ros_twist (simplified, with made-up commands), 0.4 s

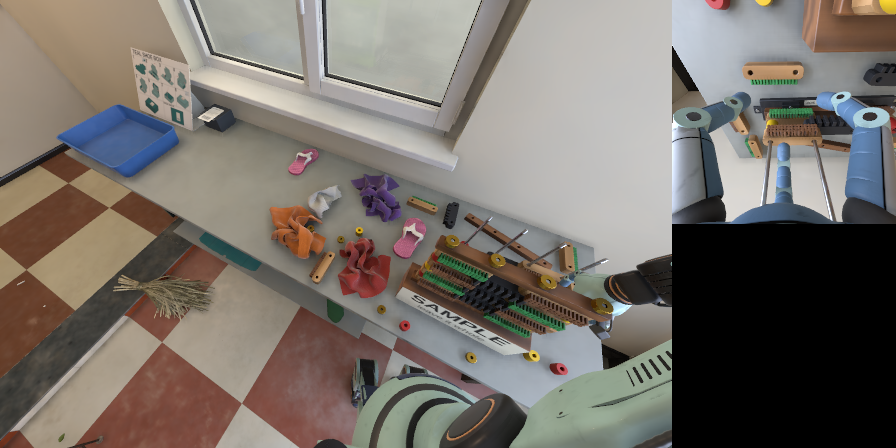R 287 -342 156, 13 -6 -99, 79 61 7, 83, tips 0 -50 146, 43 25 147, -43 25 147. Base. Camera 42 221 774, 54 8 -84, 14 -99 0

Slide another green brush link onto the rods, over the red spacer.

twist: {linear: {x: -0.072, y: -0.095, z: 0.005}, angular: {x: 0.20, y: -0.08, z: -1.07}}
gripper: {position: 0.086}
thumb: {thumb_x: 0.000, thumb_y: 0.000, thumb_z: 0.000}
index: {index_x: 0.000, index_y: 0.000, index_z: 0.000}
middle: {middle_x: 0.000, middle_y: 0.000, middle_z: 0.000}
cmd_vel: {linear: {x: 0.000, y: 0.000}, angular: {z: 0.000}}
